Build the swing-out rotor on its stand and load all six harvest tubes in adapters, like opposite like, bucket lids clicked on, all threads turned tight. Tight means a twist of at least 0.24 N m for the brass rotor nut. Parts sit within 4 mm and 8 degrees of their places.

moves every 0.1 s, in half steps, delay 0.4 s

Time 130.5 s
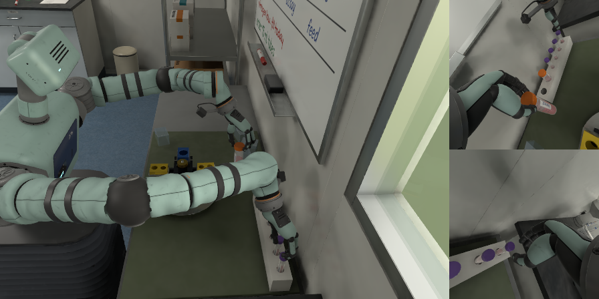C538 R543664362499600500556501417027t513520604i518560605m503561605e462609348 L517645441502600500412502547025t513480604i517442605m503443605e455623507

L409484546500528502500
L409488546500528504500
R496496500 L413496544500528504500
L422506537500526502500
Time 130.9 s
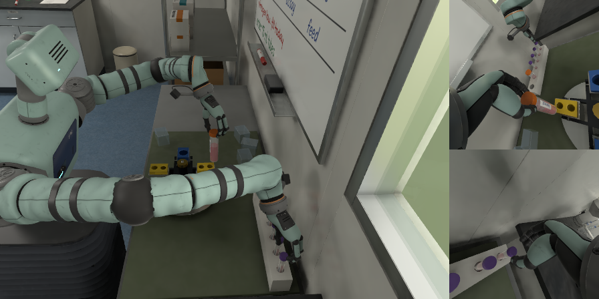C538 R545665361500600500555500417033t512516604i518562605m503563605e463612351 L498640451501600500424501565025t513480604i517442605m503443605e446622524

L445514525502518502500
L469518513502512502500
L486512505
L494504501500502502500
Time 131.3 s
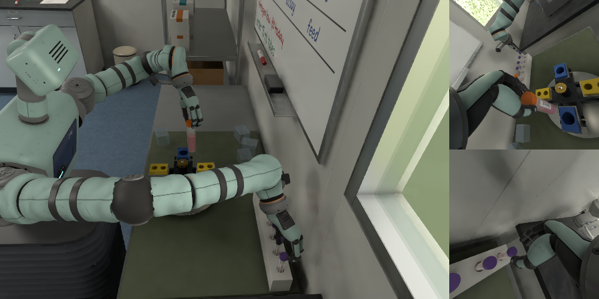C538 R545664362500600500555500417034t512516604i518562605m503563605e463612351 L479638461501600499438501579025t513480604i517442605m503443605e434622538

hold
hold
hold
hold
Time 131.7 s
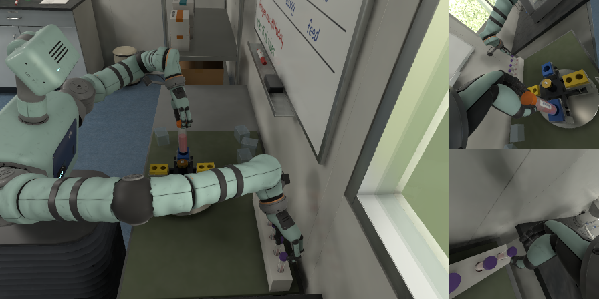C538 R546665362500600500555500417034t512516604i518562605m503563605e463612351 L473642463500600500445501583025t513480604i517442605m503443605e428624543

hold
R496498498 L500498496
R496498496
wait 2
R496496500
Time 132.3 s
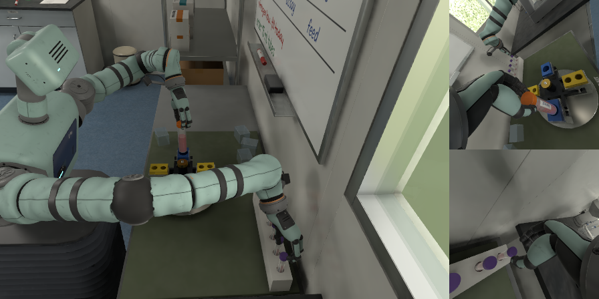C538 R545664362500600500555500417034t512516604i518562605m503563605e463612351 L473642463500600500445500583025t513480604i517442605m503443605e428624543

hold
L498498500
L498500500500502500500
L496504500
L496506500
L498510500
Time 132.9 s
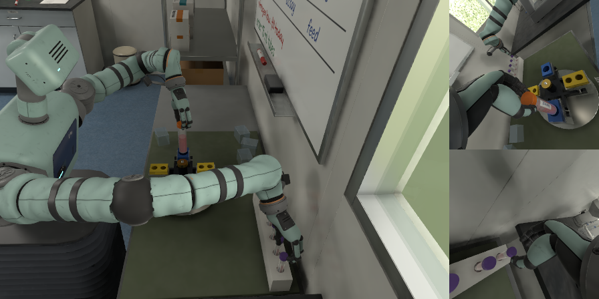C538 R545664361500600500555500417034t512516604i518562605m503563605e463612350 L473642463500600500445500583025t513480604i517442605m503443605e428624543

L498514498
L498510498
hold
hold
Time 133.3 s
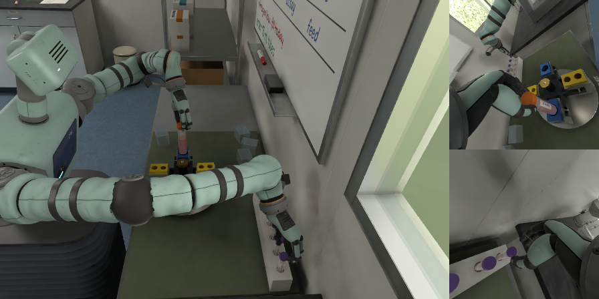C538 R545665361500600500555500417034t512516604i518562605m503563605e463612350 L473644463500600499445500584025t513480604i517442605m503443605e428625543

hold
R496514500t500505500i500496500m500495500 L496504500500500502500
R496530500 L496516500
R498530500500502502500t500505500i500496500m500495500 L498530500
R498520500t500504500i500496500m500495500 L498540500500498500500
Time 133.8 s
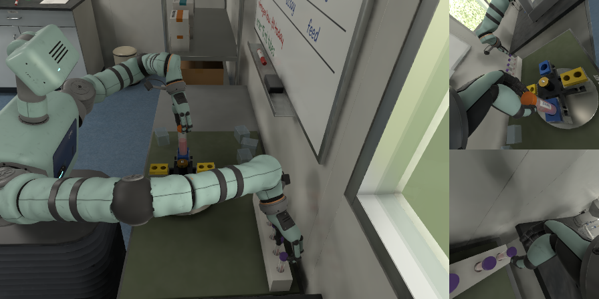C538 R545665361500600500555500417034t512516604i518562605m503563605e463612350 L473646463500600499445500584025t513480604i517442605m503443605e428626544

R496508500t500504500i500496500m500495500 L498546500
Rt500504500i500496500m500495500 L496546498
Rt500504500i500496500m500495500 L496546498
Rt500504500i500496500m500495500 L498544498
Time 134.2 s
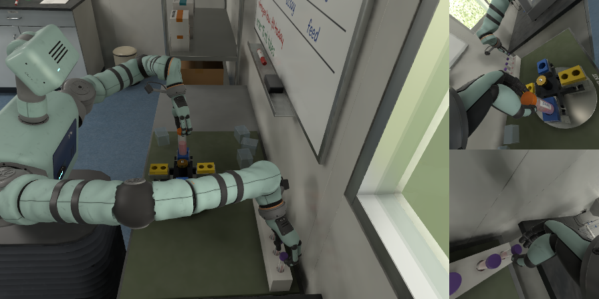C538 R546670361500600500555500416025t513521604i518558605m503558605e464614351 L473650463499600499445500584025t513480604i517442605m503443605e427628544

Rt500499500i500501500m500497500 L498530500
Rt501508498i500496499m500498499 L498512500
Rt501516495i500491497m500497498 L498502500
L496498498
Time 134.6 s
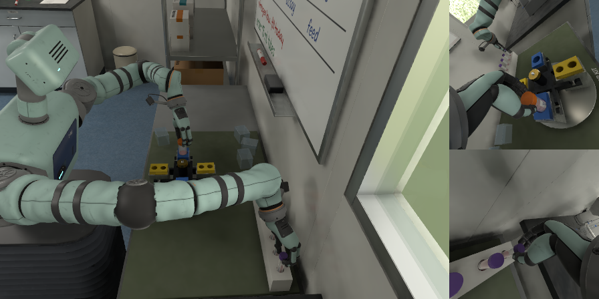C538 R545671361499600500555500416016t513524605i518554605m503552605e464615351 L473661463499600499445500583025t513480604i517442605m503443605e426634545

Rt501515495i499491497m501495498
Ri499490497m501494498
hold
Rt502515495
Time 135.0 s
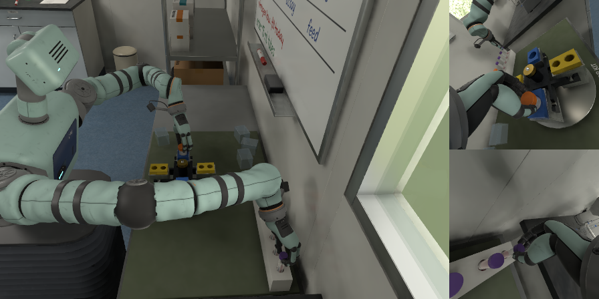C538 R545671361499600500555500416013t513526604i518553605m503551605e464615351 L473666463499600499445500583025t513480604i517442605m503443605e425637545

Rm500494497
Ri499489496
R496492500t502516494 Lt501485496i500511497m500506498
R496472500t502517494 L498496500t500495499i500504499m500502499
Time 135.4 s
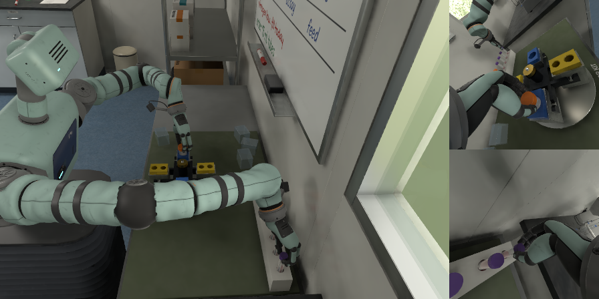C538 R545671361499600500555500416013t513526604i518553605m504551605e464615351 L473666463499600499445500583025t513480604i517442605m503443605e425637545

R496444500i499489496 Lt500501500i500499500m500499500
R496418500t502518494 L498494500t500501500i500498500m500498500
R494400501500498500500i499488496m501494498 L498492500t500501500i500498500m500498500
R487396511500492500500 L498478500t500502500i500498500m500498500
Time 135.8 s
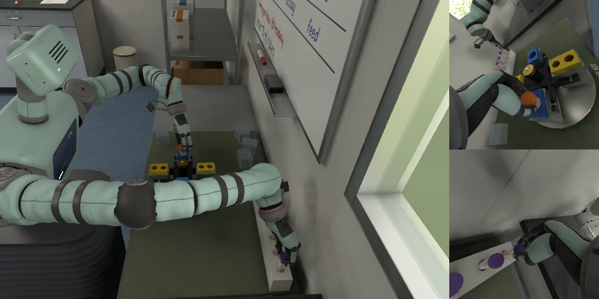C538 R545671361499600500555500416013t513526604i518553605m503550605e464615351 L473666463499600499445500583026t513481604i518442605m503443605e425637545

R477404526500486500500t502519493 L504468502500498500500t500505500i500495500m500494500
R463426551500482500500i499487496m500493497 L530482519500490500500t500510500i500490500m500489500
R449448572500478500500 L559502538500480500500t500514500i500486500m500485500
R442464583500478500500 L572514549500476498500t500516500i500483500m500483500e504522496
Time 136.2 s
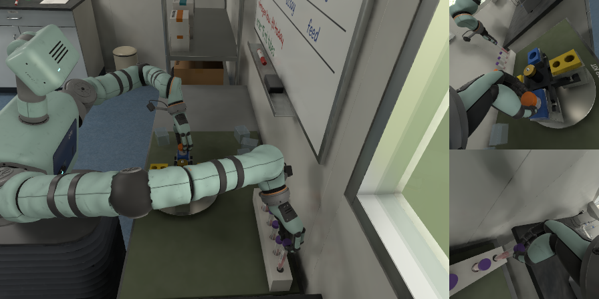C538 R545655362500600500555500417013t513526604i518553605m503550605e462607352 L473665463499600499445500583030t513483605i518440605m503441605e425636545

R441474589502478500500 L578520551500474498500t500515500i500484500m500485500
R439482589502478502500 L580522552500472498500
R439486589500478502500e497490514 L580522550502472498500
R437492589500476500500e500492518 L578524550502472498500
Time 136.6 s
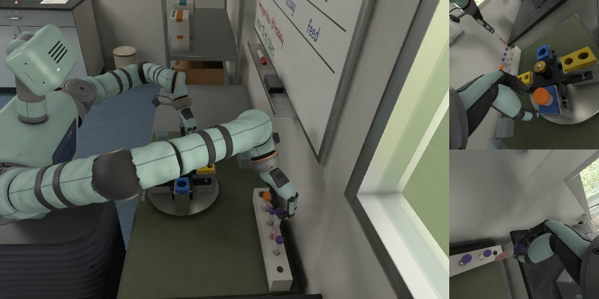C538 R538639372500600500566500425012t513527604i518553605m503550605e457595351 L480662467498600499438500579050t512492605i518430606m503430605e426635545

R439496589502476502500 L578524550502472498500
R439498589502478502500 L580526552502472498500
R439500589502478502500 L580526552502474498500
R439502589502478500500 L580526550502474498500
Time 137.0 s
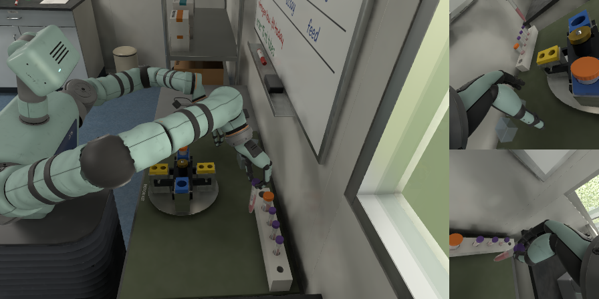C538 R525635392500600499578499437012t513527604i517553605m503550605e454590352 L497667479499600499424500565079t512506604i518414605m503415605e428639544

R439504589500478500500 L578526548502472496500
R440504587500476502500 L572526545502474496500
R440506585502476502500 L565522540502476498500
R442512581502478500500 L547518531502482498500
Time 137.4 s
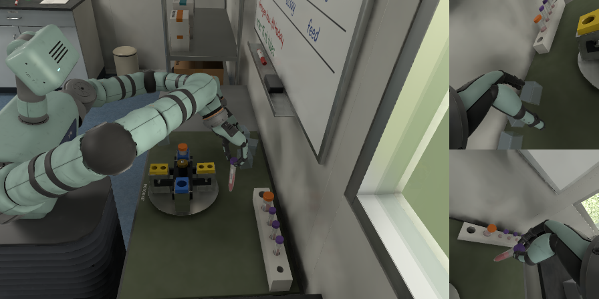C538 R512634412500600500588500452012t513527604i517553605m503550605e454586358 L515673491499600499412499548080t512507604i518414605m503415605e433642539

R449514574502480500500e506514547 L529512517502488496500
R461514553502486500500e507516535 L513506507
R475514532502492500500e506514523 L506500503500498498500
R487508513500494500500e507514511 L500496498500498500500
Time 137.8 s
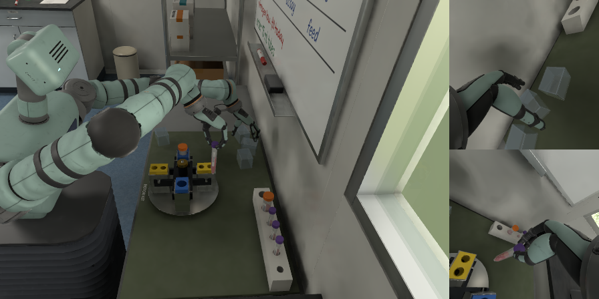C538 R499636432499600499595500468012t513527604i517553605m503550605e453585368 L531679501499600499405499531080t512507604i518414605m503415605e440644531

R494502503e504508504
Re502504502
R498496498502500500500
hold
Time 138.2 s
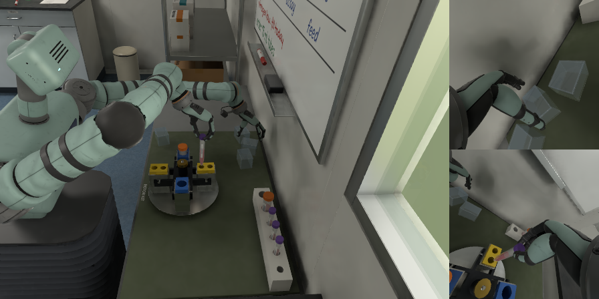C538 R491640444500600500598500478012t513527604i517553605m503550605e454587376 L536682504500600500403500526080t512507604i518414605m503415605e442645528

hold
hold
hold
Rt501519493i500487495
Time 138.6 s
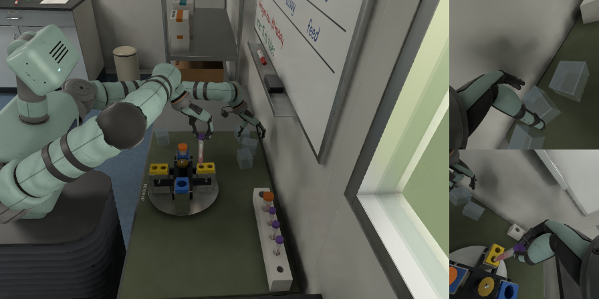C538 R490641445499600500598500480012t513527604i517553605m503550605e454588376 L536682504500600500403500525080t512507604i518414605m503415605e442645528

R498498496
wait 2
R498496498
hold
R498496500498500498500
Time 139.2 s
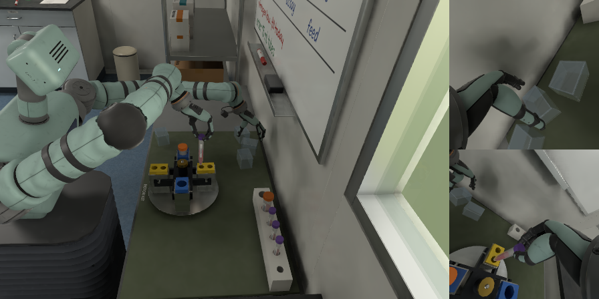C538 R490641445499600500598501480012t512527604i519552605m503550605e454588376 L536682504500600500403500525080t512507604i518414605m503415605e442645528

R496496500496500496500
R494498497498500496500
R496500498
R498502498500500498500 L496496496
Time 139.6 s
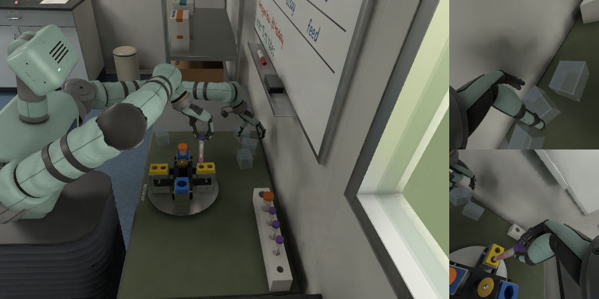C538 R490641445499600500598501480012t512527604i519552605m503550605e454588376 L536682504500600500403500525080t512507604i518414605m503415605e442645528

R498506498
R498510498 L498496498
R498514498t504519493i498487495
R498524498
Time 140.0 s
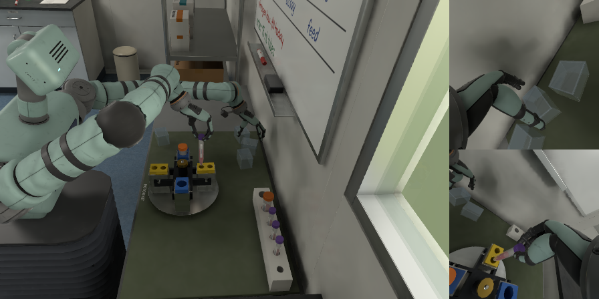C538 R490641445502600499598498480012t512527604i519552605m503550605e454587376 L536682504500600500403500525080t512507604i518414605m503415605e442645528

R498538498
R496550498
R498552498
R498552498
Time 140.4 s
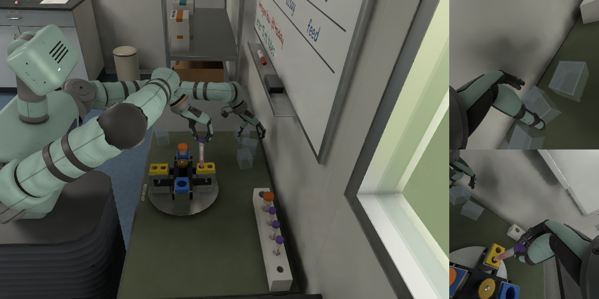C538 R490644445502600498598497480012t512527604i519552605m503550605e454588377 L536682504500600500403500525080t512507604i518414605m503415605e443645528

R498552498
R498542498
R498522496
R498506496
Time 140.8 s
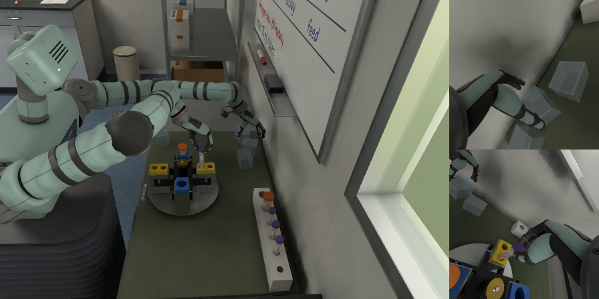C538 R490656445502600498598497480012t513526604i518553605m503550605e458595378 L536682504500600500403500525080t512507604i518414605m503415605e443645528

R498500498
hold
hold
hold
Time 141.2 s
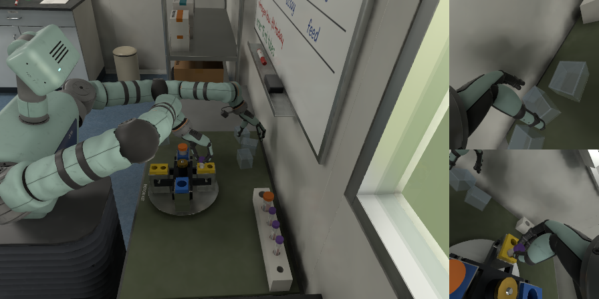C538 R490664445502600498598497480012t513526604i518553605m503550605e459598379 L536682504500600500403500525080t512507604i518414605m503415605e443645528

R498494498t501510497i499493498m500496498
Rt499500500i500499500m500499500
R496494498t500499500i500501500m500501500
R496492498t500499500i500502500m500502500
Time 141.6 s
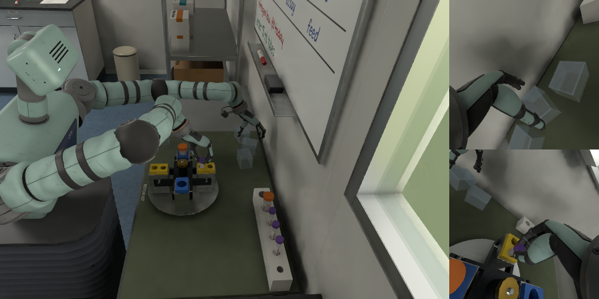C538 R490664445502600498598497480012t513526604i518553605m503550605e459599379 L536682504500600500403500525080t512507604i518414605m503415605e443645528

R498476498t500499500i500502500m500503500
R507462493t500498500i500503500m500503500
R534466475t500492500i500508500m500510500e504500478
R564478458t500487500i500513500m500514500e512516461
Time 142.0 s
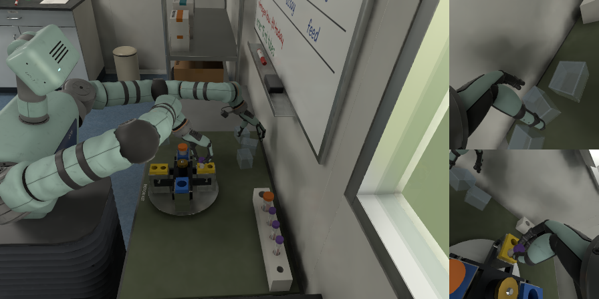C538 R490664445502600498598497480015t512524605i518554605m503551606e459598379 L536682504500600500403500525080t512507604i518414605m503415605e443645528

R583494446502500502500t500488500i500511500m501514500e514524461
R590504442e514528463
R590508442e513530471
R588510442e512532477
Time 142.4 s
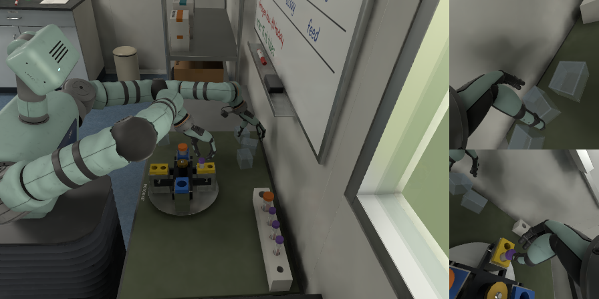C538 R494658443503600498598497480023t512521605i518558606m503556605e459596376 L536682504500600500403500525080t512507604i518414605m503415605e442645528

R586512442e514542481
R586516444502500500500e515546491
R585516446
R577518451
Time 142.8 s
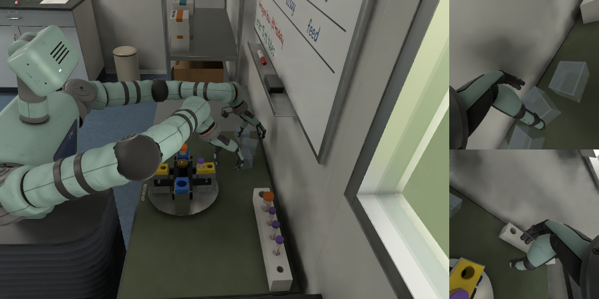C538 R514659431501600499598499480046t512510605i518569606m504569606e461601367 L536682504500600500403500525080t512507604i518414605m503415605e443645528

R554516463
R532510477
R515504487
R505502494
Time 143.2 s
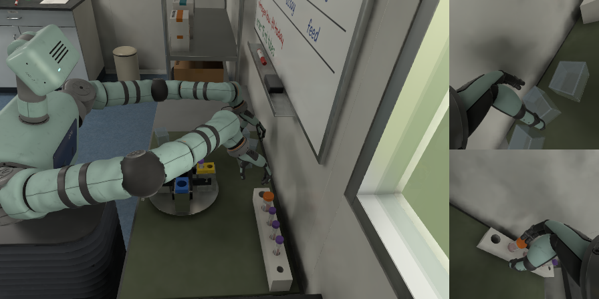C538 R533662419500600500598500480047t512510605i518569606m504570606e464609365 L536682504500600500403500525080t512507604i518414605m503415605e442645528

hold
hold
hold
hold
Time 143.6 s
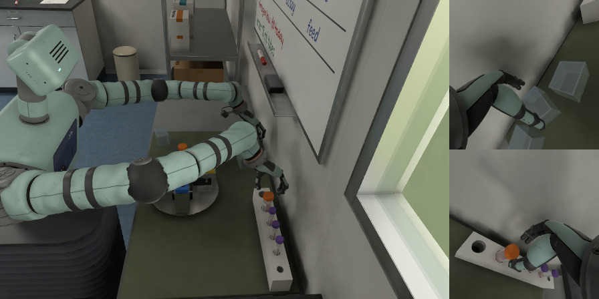C538 R542665414500600500598500480047t512510605i518569606m504570606e465614366 L536682504500600500403500525080t512507604i518414605m503415605e442645528

hold
R496496500
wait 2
R496496498
hold
R496500498t500504500i500497500m500497500
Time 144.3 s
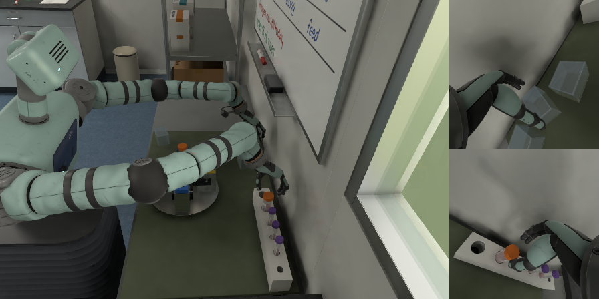C538 R543666414501600500598499480047t512510605i518569606m504570606e465614366 L536682504500600500403500525080t512507604i518414605m503415605e442645528

R496514496t500506500i500495500m500495500
R496528496500500502500i500495500m500495500
R496528496t500505500i500495500m500494500
R498518496t500504500i500494500m500494500
R498508498t500504500i500494500m500494500
R496500498t500504500i500494500m500494500
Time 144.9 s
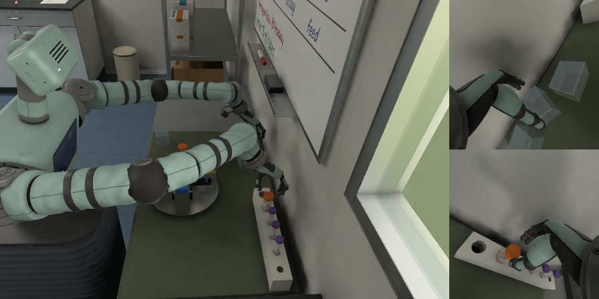C538 R542667414501600500598499480042t512512605i518566606m504567606e465615366 L536682504500600500403500525080t512507604i518414605m503415605e442645528

Rt500499500i500499500m500494500
Rm500494500
Rt501509498i499494498m500498498
Rt501517496i499489497m500497498
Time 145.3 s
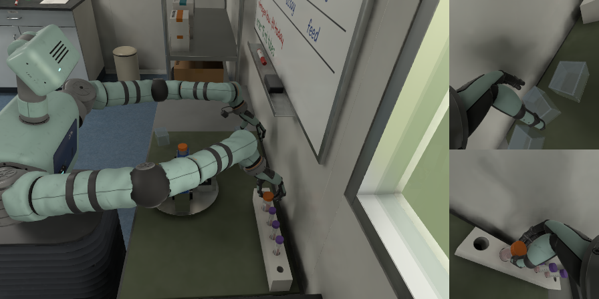C538 R543672414499600500598500480030t513517605i518560606m504560606e466617366 L536682504500600500403500525080t512507604i518414605m503415605e442645528

Rt501516497i500491498m500498498
Rt501516497i500490498m500496499
hold
Ri499489497m500495498
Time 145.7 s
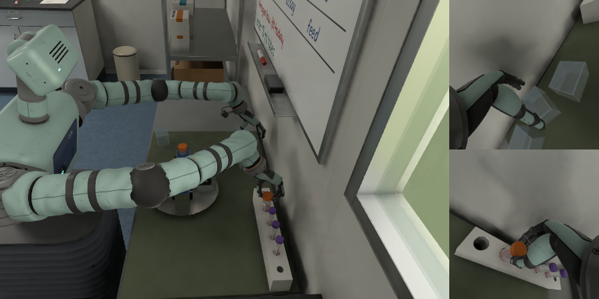C538 R543672414500600500598500480028t513517605i518558605m504556606e465617366 L536682504500600500403500525080t512507604i518414605m503415605e442645528

Rt501515496i499488497
hold
Rt501516496
Rt502517496
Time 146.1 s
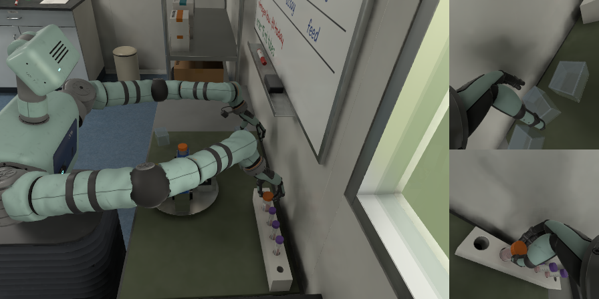C538 R542672414500600500598500480026t512519605i518558606m504557605e465617366 L536682504500600500403500525080t512507604i518414605m503415605e442645528

R496494498
R496474498t502518495i499487496
R496448498m500495498
R492426499
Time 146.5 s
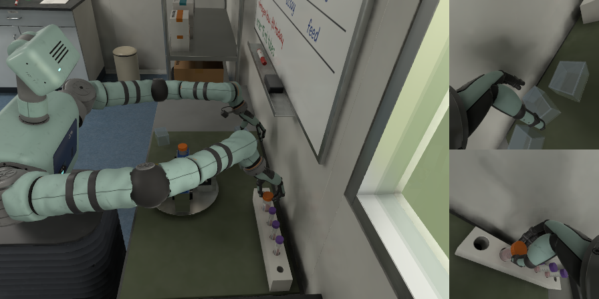C538 R543672414500600500598500480026t512519605i518558606m503557605e465617366 L536682504500600500403500525080t512507604i518414605m503415605e442645528

R484414500t502519495
R453428506t502520494i500486496m501494498
R421450511t502521494
R405464511
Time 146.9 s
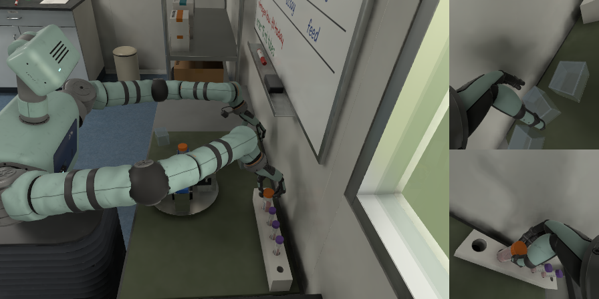C538 R543667414500600500598500480025t512519604i518558605m503557605e465614366 L536682504500600500403500525080t512507604i518414605m503415605e442645528

R400468513e483466466
R402470515
R402472515
R400474515
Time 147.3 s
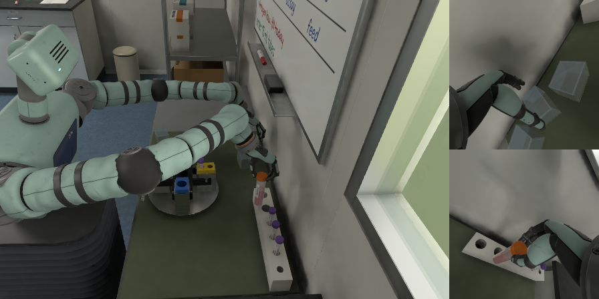C538 R533652415500600500598500480025t512519604i519557605m504556605e462603361 L536682504500600500403500525080t512507604i518414605m503415605e442645528

R398474515
R400476515
R400478515
R406484513
